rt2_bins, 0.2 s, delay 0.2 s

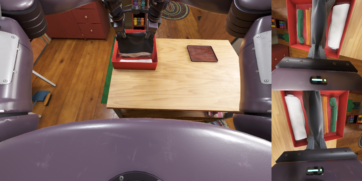R 701 -64 220, 32 14 -94, 94 0 33, 16. L 702 80 220, 33 -15 -93, -94 0 -33, 13. Base. Head 0 63. Camera 110 11 602, 46 -1 -89, 0 -100 1

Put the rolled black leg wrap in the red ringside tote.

0 137 128 117 128 125 128 226 136 128 118 127 126 130 232 128 128 128 128 128
